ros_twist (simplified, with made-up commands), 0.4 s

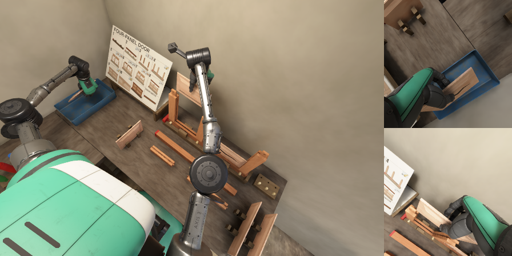R 592 122 421, -15 5 -99, 99 9 -15, 8, tips 18 28 125, 23 51 123, 3 49 120, -10 40 66, -22 39 60. L 360 701 155, -6 73 -69, 5 69 72, 9, tips 16 -35 125, 21 -60 125, 4 -58 123, -10 -40 60, -21 -40 54. Base. Camera 139 -117 964, 45 21 -87, 59 -80 12

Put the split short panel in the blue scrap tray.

right_twist: {linear: {x: 0.001, y: 0.000, z: -0.001}, angular: {x: 0.00, y: 0.00, z: 0.00}}
right_gripper: {position: 0.000}
right_thumb: {thumb_x: 0.000, thumb_y: 0.000, thumb_z: 0.000}
right_index: {index_x: 0.000, index_y: 0.000, index_z: 0.000}
right_middle: {middle_x: 0.000, middle_y: 0.000, middle_z: 0.000}
right_ring: {ring_x: 0.000, ring_y: 0.000, ring_z: 0.000}
right_little: {little_x: 0.000, little_y: 0.000, little_z: 0.000}
left_twist: {linear: {x: -0.014, y: 0.105, z: -0.053}, angular: {x: 0.05, y: 0.05, z: -0.11}}
left_gripper: {position: 0.000}
left_thumb: {thumb_x: 0.000, thumb_y: 0.000, thumb_z: 0.000}
left_index: {index_x: 0.000, index_y: 0.000, index_z: 0.000}
left_middle: {middle_x: 0.000, middle_y: 0.000, middle_z: 0.000}
left_ring: {ring_x: 0.000, ring_y: 0.000, ring_z: 0.000}
left_little: {little_x: 0.000, little_y: 0.000, little_z: 0.000}
cmd_vel: {linear: {x: 0.000, y: 0.000}, angular: {z: 0.000}}
